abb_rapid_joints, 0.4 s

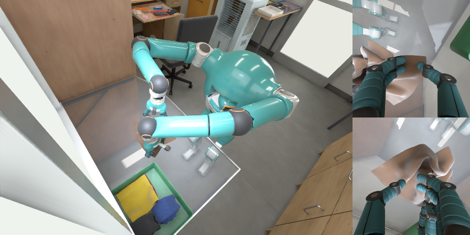R joints 112 65 -70 111 95 -92 -51, 485 -146 905, 5 -2 -100, -55 83 -5, 22, tips 0 -20 146, 12 20 146, -12 19 146. L joints 131 21 -109 48 -45 83 59, 563 -43 869, -22 -4 -98, 95 23 -22, 23, tips 0 21 146, 12 -19 146, -12 -19 147. Torso joints 381. Base. Camera 814 227 1574, -50 -38 -78, -71 69 12
T_ROB_R: MoveAbsJ [111.7,64.6,-70.5,111.0,95.3,-92.0,-51.5], vmax, fine, tool0;
T_ROB_R: g_MoveTo 22.5;
T_ROB_R: Set_thumb [0.0,-20.4,145.5];
T_ROB_R: Set_index [11.5,19.5,146.4];
T_ROB_R: Set_middle [-11.5,18.7,146.3];
T_ROB_L: MoveAbsJ [131.4,21.1,-108.9,48.3,-45.2,83.1,58.8], vmax, fine, tool0;
T_ROB_L: g_MoveTo 22.9;
T_ROB_L: Set_thumb [0.0,20.9,145.8];
T_ROB_L: Set_index [11.5,-18.7,146.3];
T_ROB_L: Set_middle [-11.5,-19.5,146.6];
Set_torso [381.3];
Set_base [0.0,0.0,0.0];

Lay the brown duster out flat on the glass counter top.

T_ROB_R: MoveAbsJ [109.0,68.1,-69.3,106.0,96.7,-92.3,-73.1], vmax, fine, tool0;
T_ROB_R: Set_thumb [0.0,-20.9,145.9];
T_ROB_R: Set_index [11.5,19.0,146.7];
T_ROB_R: Set_middle [-11.5,19.1,146.4];
T_ROB_L: MoveAbsJ [133.8,23.1,-110.5,55.4,-47.5,77.3,64.9], vmax, fine, tool0;
T_ROB_L: g_MoveTo 23.3;
T_ROB_L: Set_thumb [0.0,21.6,145.2];
T_ROB_L: Set_index [11.5,-19.1,146.4];
T_ROB_L: Set_middle [-11.5,-19.1,146.1];
